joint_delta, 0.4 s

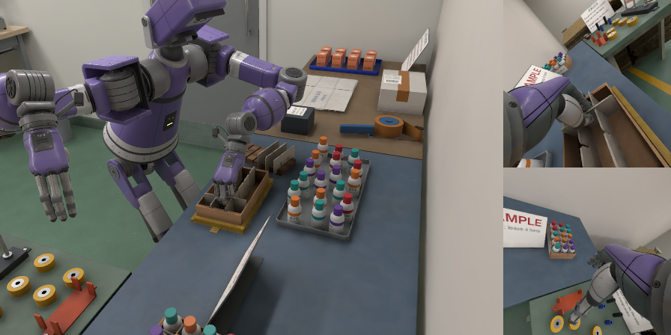R joints 124 112 -67 115 -100 86 -150, 330 -540 274, 0 0 -100, 86 -50 0, 96, tips 15 -12 123, 21 106 124, 4 106 125, -13 107 122. L joints 107 17 -95 110 59 -49 27, 402 -147 54, 4 -6 -100, -27 96 -6, 0, tips 16 -40 124, 24 -52 125, 4 -52 125, -10 -43 56. Torso joints 407. Base. Camera 1017 -839 741, -51 68 -53, 81 59 -2

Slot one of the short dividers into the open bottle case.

L497500498499495502500500t500482493i498509497m501508496r500500500 B500500500
